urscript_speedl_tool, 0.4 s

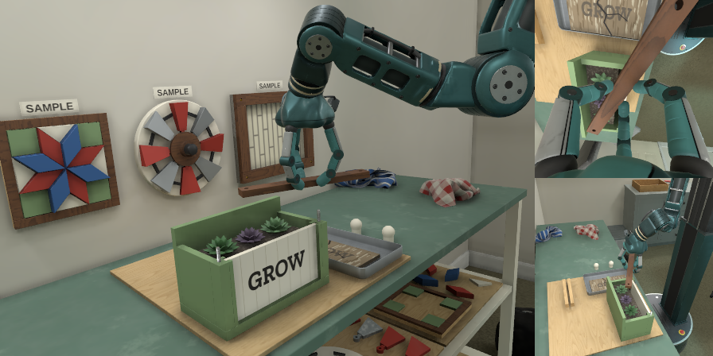R 60 148 678, -1 100 4, 34 4 -94, 33, tips 0 -26 152, 21 12 151, -20 12 152. Base. Camera 361, -1 21 98, 100 7 0

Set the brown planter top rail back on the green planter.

speedl(in_tool([-0.178, 0.110, 0.051, 0.02, -0.04, -0.82]), a=5)
rq_move(224)
set_thumb([0.000, 0.003, -0.001])
set_index([0.000, 0.000, 0.000])
set_middle([0.000, 0.000, 0.000])
set_base([0.000, 0.000, 0.000])
